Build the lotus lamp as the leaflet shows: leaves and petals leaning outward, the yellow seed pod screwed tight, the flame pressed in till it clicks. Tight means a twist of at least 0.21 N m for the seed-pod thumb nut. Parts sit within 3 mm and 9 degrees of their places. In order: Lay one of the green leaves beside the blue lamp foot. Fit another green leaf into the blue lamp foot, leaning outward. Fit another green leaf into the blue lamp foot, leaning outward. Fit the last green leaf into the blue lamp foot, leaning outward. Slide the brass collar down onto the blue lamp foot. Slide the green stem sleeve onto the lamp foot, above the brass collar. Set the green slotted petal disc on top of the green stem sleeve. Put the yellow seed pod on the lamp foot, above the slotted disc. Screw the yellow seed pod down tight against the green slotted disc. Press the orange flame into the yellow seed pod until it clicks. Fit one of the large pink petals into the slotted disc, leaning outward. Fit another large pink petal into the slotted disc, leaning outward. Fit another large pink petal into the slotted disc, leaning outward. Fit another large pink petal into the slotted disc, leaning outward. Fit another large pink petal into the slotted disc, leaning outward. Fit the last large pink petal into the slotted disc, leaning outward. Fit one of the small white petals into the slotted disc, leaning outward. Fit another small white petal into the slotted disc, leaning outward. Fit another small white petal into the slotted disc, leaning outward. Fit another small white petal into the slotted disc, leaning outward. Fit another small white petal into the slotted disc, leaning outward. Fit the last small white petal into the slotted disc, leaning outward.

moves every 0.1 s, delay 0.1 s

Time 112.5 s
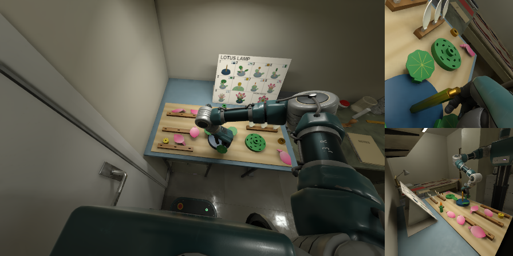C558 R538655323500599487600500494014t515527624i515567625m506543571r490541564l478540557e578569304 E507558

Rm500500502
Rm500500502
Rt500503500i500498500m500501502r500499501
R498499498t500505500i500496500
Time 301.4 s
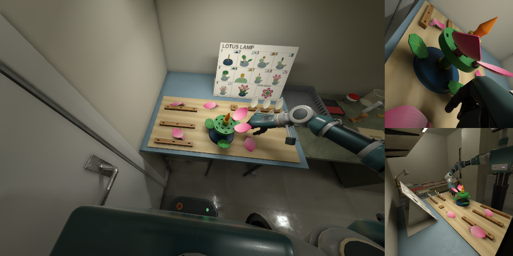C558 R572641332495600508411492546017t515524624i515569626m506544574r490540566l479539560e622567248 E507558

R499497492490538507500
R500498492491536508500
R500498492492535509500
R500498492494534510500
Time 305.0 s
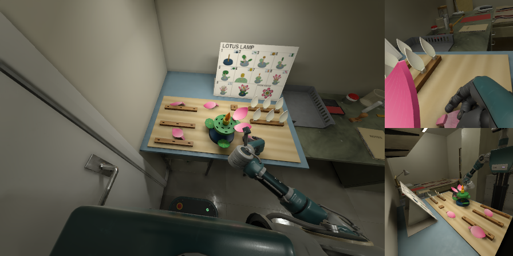C558 R572649328504567574600500495017t515524624i515569626m506544574r490540566l479539560e598615233 E507558

Rt500504500i500495500
Rt500504500i500496500
Rt500504500i500496500
Rt500504500i500495500
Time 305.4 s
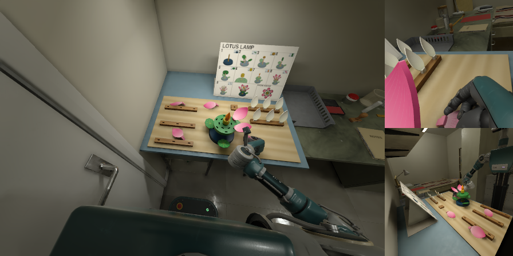C558 R572649328504567574600500495008t515530624i516562625m506544574r490540566l479539560e598615233 E507558

Rt500499500i500497500
Rt500504499i501496499m500500499l500500499
Rt500508498i501494498m500500497r500500497l500500497
Rl501500497
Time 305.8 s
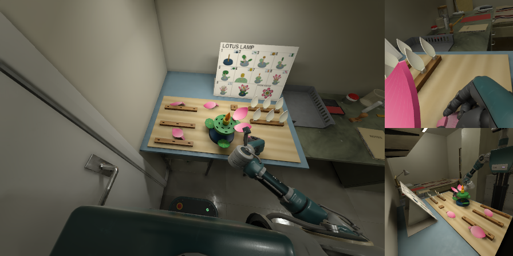C558 R572649328504567574600500495006t516531624i516559625m506544574r490540566l479539559e598615233 E507558

Rt500508498i501493498m500500497r500500497
Rm500500497r500500497l501501497
Rm500500497
Rm500500497r500500497l500500498
Rm500500497r500501497l500500498
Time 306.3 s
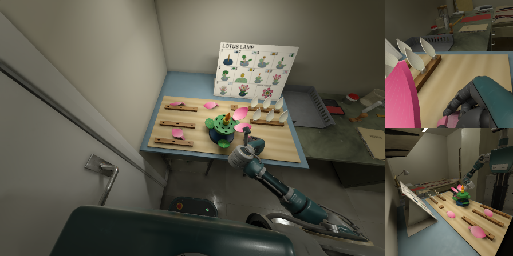C558 R572649328504567574600500495004t515532624i516559625m506544569r490540561l479540555e598615233 E507558

R500497499
R501491498m500500497l500501499e500499496
R502481496e500500492
R503469495t501507498m500501498r499501499l500501499e503497494
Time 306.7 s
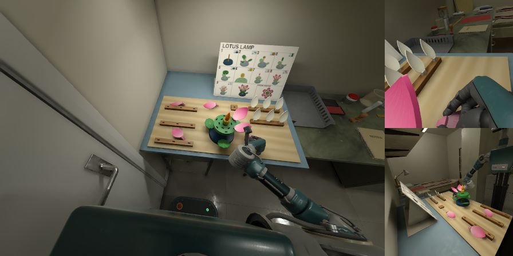C558 R573646328504567574600500495004t515532624i516559625m507544565r490541558l479540553e599615232 E507558

R503459495499498500500e511490500
R500452497499494500500e517482504
R499452500498486500500e527469501
R499458501496475499500m500500499r500501499l500501499e540448491
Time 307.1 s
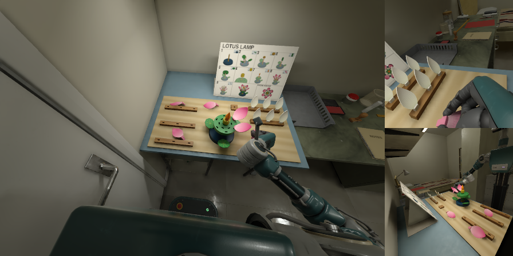C558 R573628326499568573600500502005t515532624i516559625m507545564r490542557l478541552e602611231 E507558

R499470501496475499500t501509498i501491497
R498485499497486500500t501511497i501490496r500501499
Rt501509498i501491497
Rt501507498i501493498
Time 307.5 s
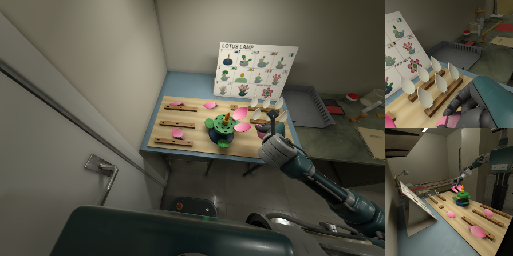C558 R572618327480572567596501528004t515533624i516559625m507545563r490543556l478542551e614594229 E507558

hold
R499500500e505491501
Re510480507
Re513473510
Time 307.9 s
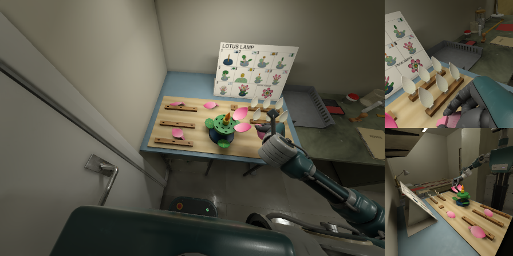C558 R572619327480572567596501528005t515533624i516560625m507545563r490543556l478542551e615593229 E507558

Re512472510
Re510474509
Re508477509
Re507479508
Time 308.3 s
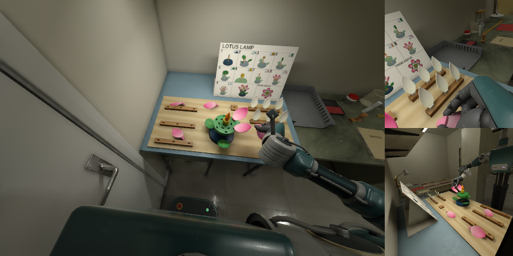C558 R573619327480572567596500528005t515533624i516560625m507545563r490543556l478542551e619583234 E507558

Re506480507
R498499499e505482507
Re504483507
Re504483506
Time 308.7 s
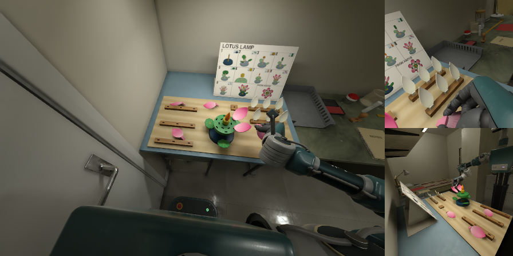C558 R572619327480572567596501528005t515533624i516560625m507545563r490543556l478542551e622575238 E507558

Re503485505
Re502488504
Re502488504
Re502486505
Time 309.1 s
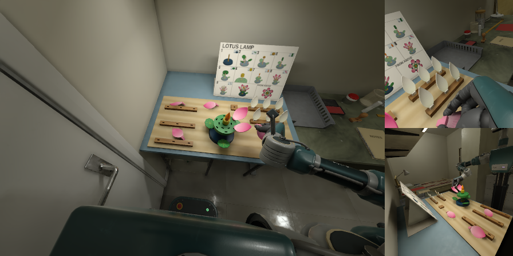C558 R572619326480572567596501528005t515533624i516560625m507545563r490543556l478542551e623570241 E507558

Re502486505
R499499500e501487505
Re501489504
Re501487505
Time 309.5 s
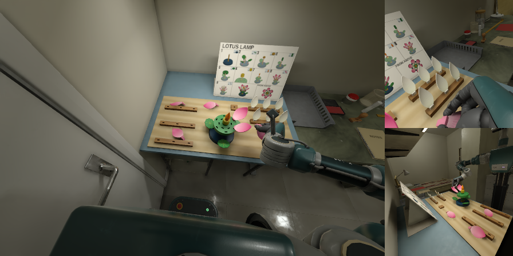C558 R573619327480572567596501527005t515533624i516560625m507545563r490543556l478542551e623565244 E507558

R498499499e501487505
R498499499501500500500e500487506
Re500487506
Re500486506
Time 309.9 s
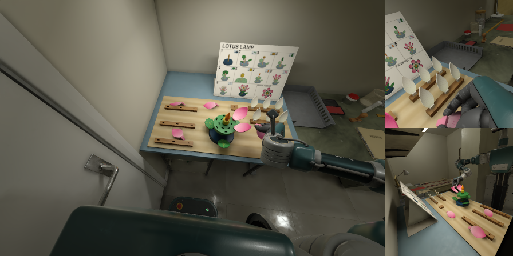C558 R572619326480571567596501528005t515533624i516560625m507545563r490543556l478542551e623560247 E507558

Re499485508
R498499500
Re499489504
R499499499e500492502
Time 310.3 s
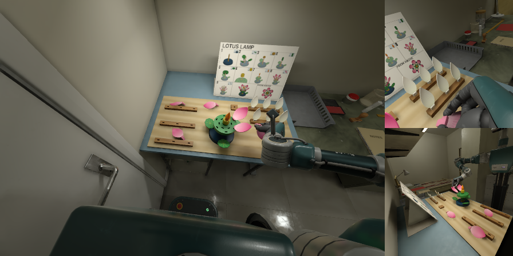C558 R572618327480571567596501527005t515533624i516560625m507545563r490543556l478542551e622554251 E507558

hold
hold
hold
R500492500496483499500e509504455
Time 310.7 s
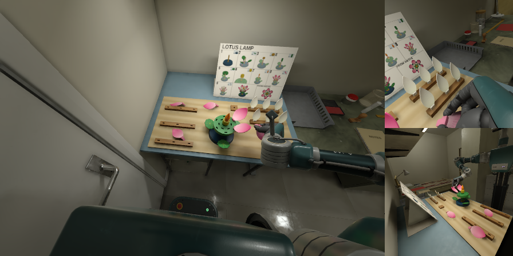C558 R572620327480571567596501528005t515533624i516560625m507545563r490543556l478542551e622553252 E507558

R501483501493466497500
R502478500494462497500t501508498i501491497
R499480501496465497500t501510497i502489496
R498483504496468497500t501511497i502488496
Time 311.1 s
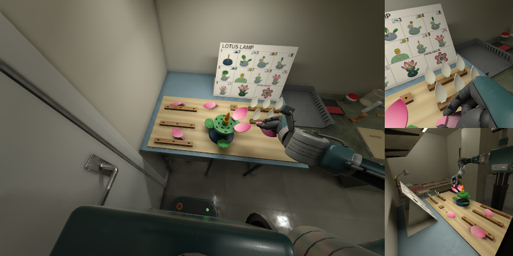C558 R572613327458577547576502565004t516533624i516559625m507545563r490543556l478542551e625554230 E507558

R498483504497469496500t501514496i502486495
R498483503498470496500t502515495i503485494
R498484502499471496500t502516495i503484494
R497484502499471496500t501514496i502486495
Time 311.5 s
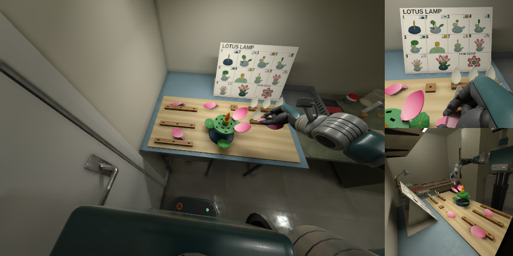C558 R571606327446582522541502591004t516533624i516559625m507545563r490543556l478542551e624555221 E507558

R496484503499470495500t501509497i501491497m500500499r500501499
R495484503499468495500t501507498i501493498
R493483502500466494500t501506498
R489484502501460494500i501493498m500500501
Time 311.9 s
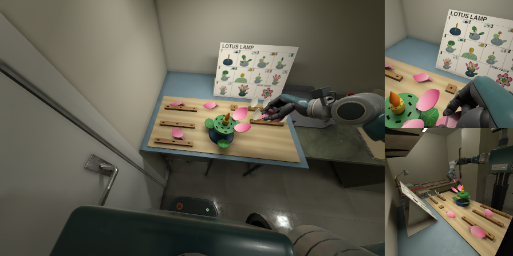C558 R570600328448586497497502600005t516533624i516559625m507545562r490543556l478542551e625553226 E507558

R483487502502454493500r500500501
R477491503504451493500t501508498
R474495502506451493500t501507499
R473497501507452494500
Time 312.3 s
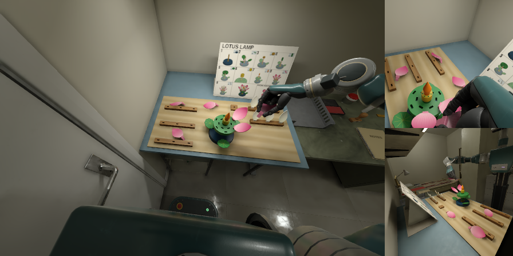C558 R564596328469591472436501577005t516533624i516559625m507545563r490543557l478542551e623549245 E507558

R472498500508452496500
R472499500509452497500t501507498
R473500500509452498500e477496547
R473499500509452500500e475496544
